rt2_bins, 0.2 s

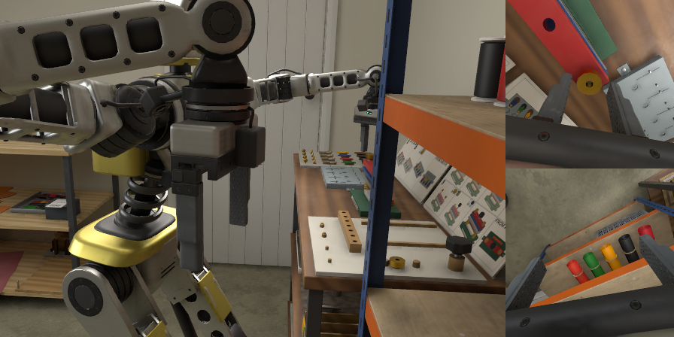R 291 -391 221, 0 0 -100, 0 100 0, 110. L 381 517 149, 0 0 -100, -84 54 0, 42. Base. Camera 464 -788 399, -31 92 -24, 94 33 2

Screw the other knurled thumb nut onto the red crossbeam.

0 128 128 128 128 128 128 0 131 112 150 128 128 170 157 128 128 128
